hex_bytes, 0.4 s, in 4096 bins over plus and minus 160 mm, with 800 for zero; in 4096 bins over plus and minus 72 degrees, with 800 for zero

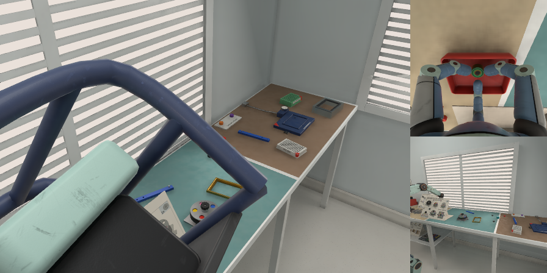R -476 999 713, 1 100 -1, 90 0 45, 27, tips 0 -23 132, 18 9 132, -19 9 132. Base. Camera 1017, 0 53 85, 100 -1 0

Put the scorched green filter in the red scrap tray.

7FB80253F800800800C048007DB7FF8318288007DE828800800800800
